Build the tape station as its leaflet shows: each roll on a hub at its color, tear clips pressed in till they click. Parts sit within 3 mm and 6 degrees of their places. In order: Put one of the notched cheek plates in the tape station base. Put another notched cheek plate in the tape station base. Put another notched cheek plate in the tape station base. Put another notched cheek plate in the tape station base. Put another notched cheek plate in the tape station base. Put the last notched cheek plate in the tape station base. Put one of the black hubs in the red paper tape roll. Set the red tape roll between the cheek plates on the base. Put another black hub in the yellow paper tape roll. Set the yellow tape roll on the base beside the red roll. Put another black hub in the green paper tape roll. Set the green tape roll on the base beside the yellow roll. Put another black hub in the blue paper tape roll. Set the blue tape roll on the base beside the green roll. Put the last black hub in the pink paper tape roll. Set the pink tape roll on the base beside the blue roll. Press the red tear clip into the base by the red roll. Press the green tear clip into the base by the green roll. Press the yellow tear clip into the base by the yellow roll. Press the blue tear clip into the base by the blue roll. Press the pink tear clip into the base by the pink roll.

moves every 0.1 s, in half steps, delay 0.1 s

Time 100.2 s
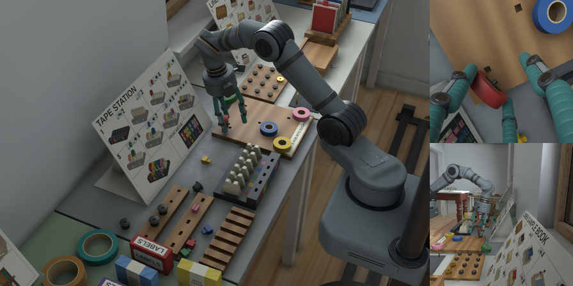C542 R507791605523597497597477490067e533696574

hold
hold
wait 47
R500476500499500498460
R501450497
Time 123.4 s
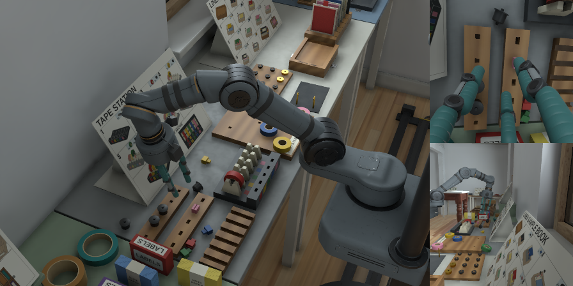C542 R463780518525597507592474528048e504697517

R467554484501516502500
R487548495
R497526499
R498508501499500503500
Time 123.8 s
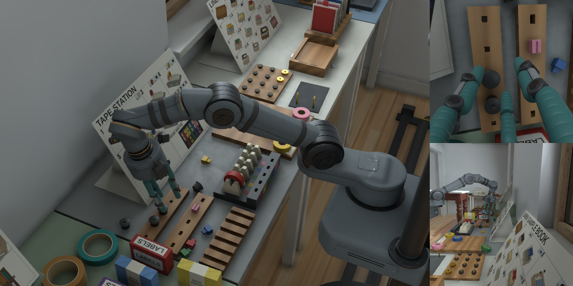C542 R460788517525597507594474524048e499704515

hold
hold
R502506499
R502512499
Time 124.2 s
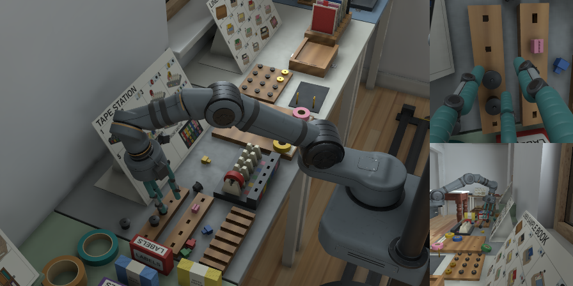C542 R460789516524597506594475524048e499704516

R500518500e497514507
R500518500e497514507
R498516501
R496512498
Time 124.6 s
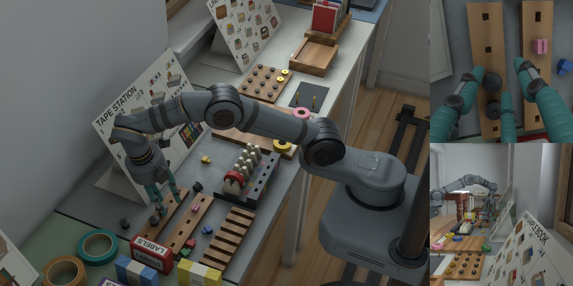C542 R460792516524597506594475523048e498706516

hold
hold
R498500501500500500481
hold
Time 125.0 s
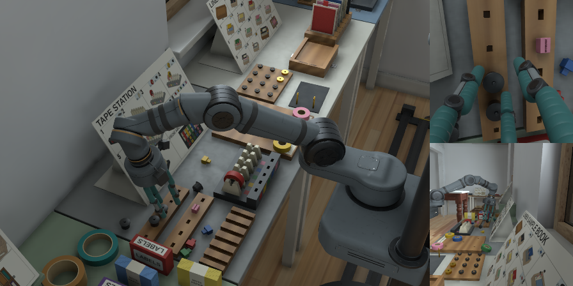C542 R459793516524597506594475524047e498707516

R500500500
hold
hold
hold
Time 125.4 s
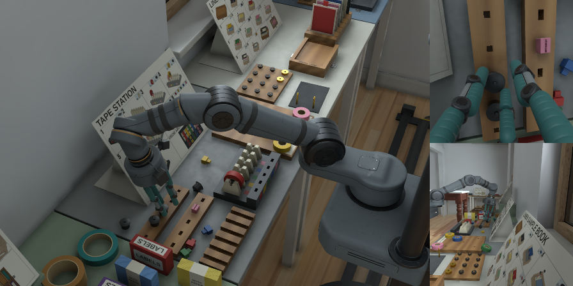C542 R459793516524597506594475524036e498707516

hold
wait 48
R500476500500500500464
R502450503499502498500
R516430513499506498500
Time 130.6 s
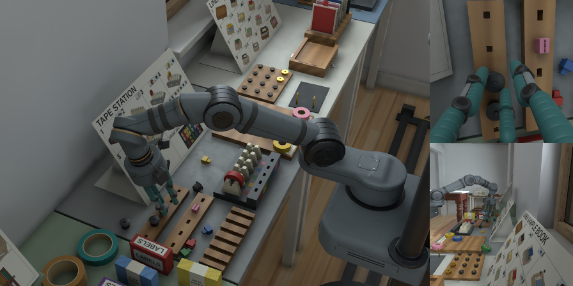C542 R459790516524597506594475524036e499705516

R533428523500512500500
R559452542500522500500
R580484556501530497500
R588500563499534498500
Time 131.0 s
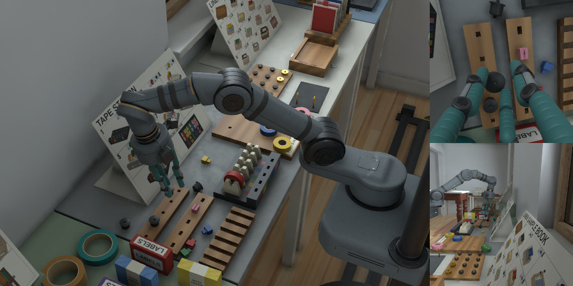C542 R469778523524597503596476511036e510692524

R588500563499534498500
R587498562499534498500
R587498562499534498500
R585500563501534497500
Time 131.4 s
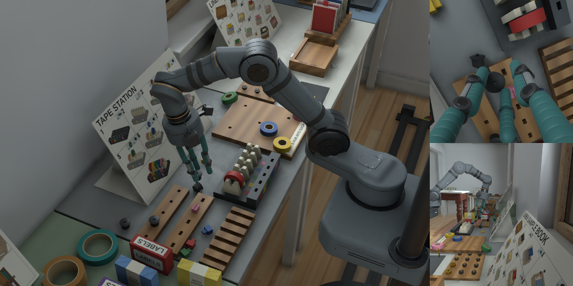C542 R490778539524597495595476483036e526682537

R585500563501534497500
R586500564499532498500
R586498564500532500500
R585498563502534499500
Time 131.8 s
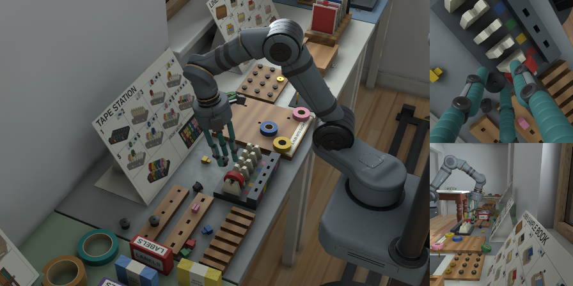C542 R507778552523597490589475462036e542676547

R586500560501534497500
R585500563499532498500
R586500564500532500500
R585498563502532499500
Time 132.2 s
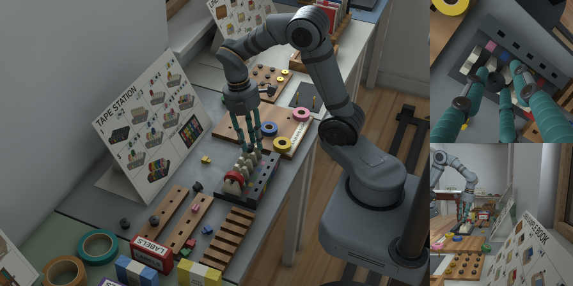C542 R528778568518597483574475438036e557673555

R584500561501534497500
R580512559501532497500
R572524555500528500500
R546536534502518499500
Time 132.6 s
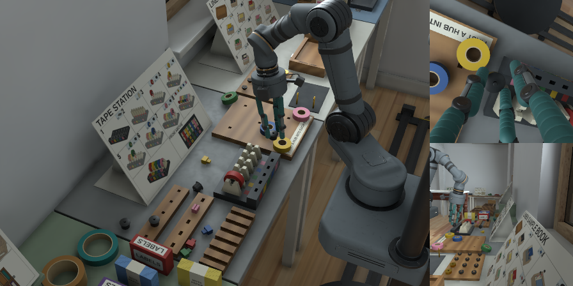C542 R546780581514597479557475422036e568673563

R519542513502508499500
R504528502
hold
R500498500
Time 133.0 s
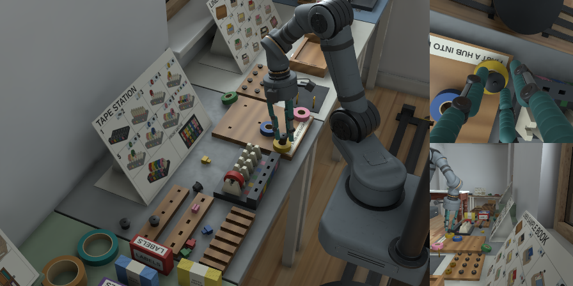C542 R548786583514597479554475420036e567675566

hold
hold
hold
hold
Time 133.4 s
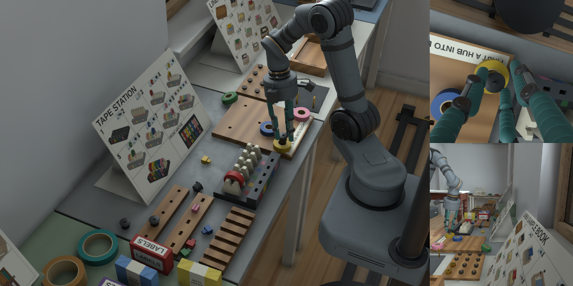C542 R548786583514597479554475420036e567675566

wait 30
R500504500
R498508501498500501500
R499510503
R499512503
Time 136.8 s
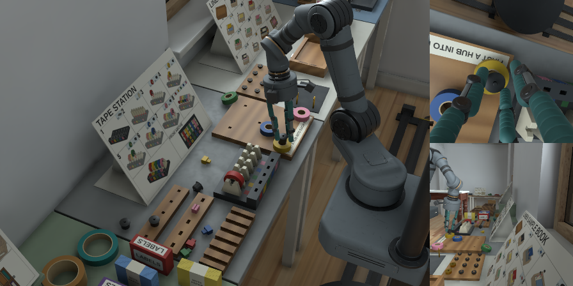C542 R548787583514597478554474420036e567675567

R500514500
R502514499
R500514500
R500514500
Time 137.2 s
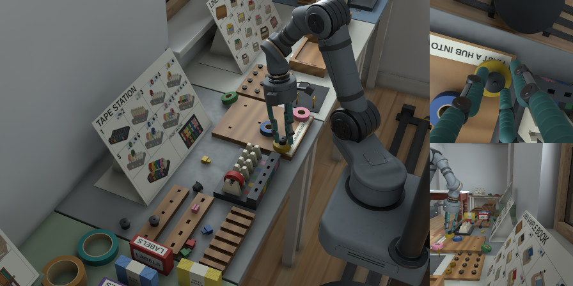C542 R548790583514597478554474420036e565676569

hold
hold
R500500500
hold
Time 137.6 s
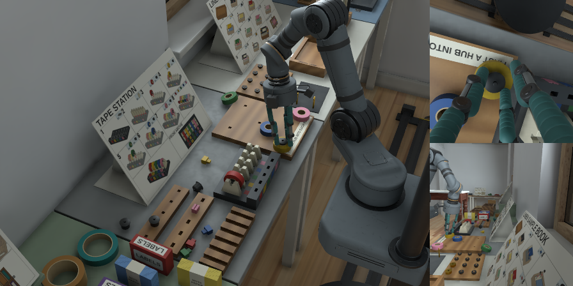C542 R548792583513597478554475420036e565677569

hold
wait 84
R502498499500500500510
R501498497
hold
